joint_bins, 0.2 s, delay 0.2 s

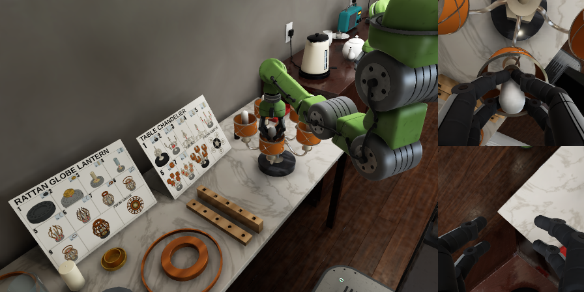R joints 55 -7 86 36 115 154 14, 335 -560 346, -1 1 -100, 70 71 0, 60, tips 19 -38 147, 18 38 147, -18 38 146, -18 -38 147. L joints -28 -5 82 24 138 122 -164, 491 -28 260, 1 -2 -100, -87 -49 0, 0, tips 19 7 148, 18 -9 146, -18 -10 148, -18 13 146. Torso joints 843. Base. Camera -28 808 923, 56 -59 -58, -76 -65 -8

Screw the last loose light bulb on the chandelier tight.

128 128 128 128 128 128 128 122 128 128 128 128 128 128 128 128 128 128 128 128 129 130 127 127 128 128 127 0 128 128 128 128 128 128 128 128 128 128 128 128 128 128 128 128
